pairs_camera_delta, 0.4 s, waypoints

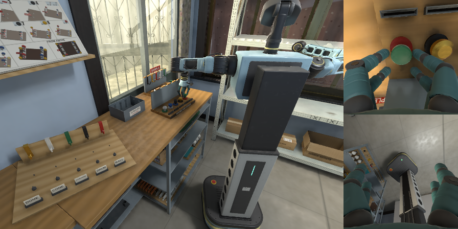R 821 -250 1199, -1 86 52, 67 39 -64, 112, tips 19 -66 131, 19 66 131, -19 66 131, -19 -66 131. L 104 -180 1479, 0 85 52, -67 39 -64, 38, tips 19 27 131, 19 -27 131, -19 -27 131, -19 26 131. Base. Camera 676, 0 -86 -52

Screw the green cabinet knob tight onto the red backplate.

R: position x=+0 y=+0 z=+0 rotation rx=+0.0 ry=+0.0 rz=+0.1 index index_x=+0 index_y=+0 index_z=+0 middle middle_x=+0 middle_y=+0 middle_z=+0 ring ring_x=+0 ring_y=+0 ring_z=+0 | L: position x=-3 y=+0 z=-1 rotation rx=+0.0 ry=-5.7 rz=-3.5 grip=-2 thumb thumb_x=+0 thumb_y=-3 thumb_z=+0 index index_x=+0 index_y=+3 index_z=+0 middle middle_x=+0 middle_y=+2 middle_z=+0 ring ring_x=+0 ring_y=-2 ring_z=+0 | base forward=+0 left=+0 turn_left=+0.0
